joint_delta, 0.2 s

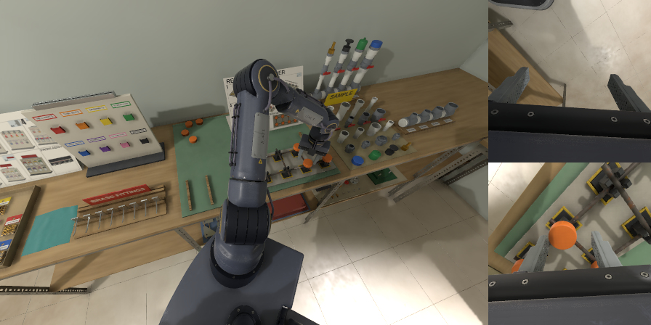R joints 64 36 -62 95 50 56 -53, -58 -625 93, 0 0 -100, 100 3 0, 58. L joints 14 -5 -4 113 -21 66 -11, 315 363 264, 0 0 -100, 0 100 0, 110. Torso joints 522. Base. Head -66 54. Camera 0 -68 745, 24 -53 -81, -91 -41 0

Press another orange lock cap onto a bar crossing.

R388477458534469482566500 L500500500499500501500500 B500500500
